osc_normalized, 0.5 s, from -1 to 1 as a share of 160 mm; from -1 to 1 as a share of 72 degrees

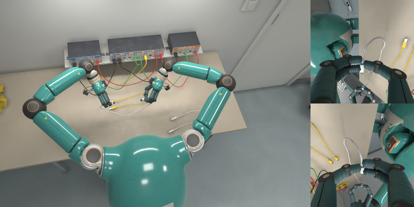R 379 -66 200, -44 55 -71, -88 -10 47, 2, tips 0 -11 130, 12 8 130, -12 9 131. L 375 134 214, -56 -34 -76, 81 -1 -59, 2, tips 0 11 129, 12 -8 129, -12 -9 131. Base. Camera -191 109 1347, 42 -17 -89, -19 -98 10

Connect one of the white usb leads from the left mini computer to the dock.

[0.267, 0.138, 0.073, 0.114, 0.246, -0.373, 1.00, 0.000, 0.000, 0.000, 0.000, 0.000, 0.000, 0.000, 0.000, 0.000, 0.242, 0.179, -0.005, -0.074, 0.192, 0.439, 1.00, 0.000, 0.000, 0.000, 0.000, 0.000, 0.000, 0.000, 0.000, 0.000, 0.000, 0.000, 0.000]
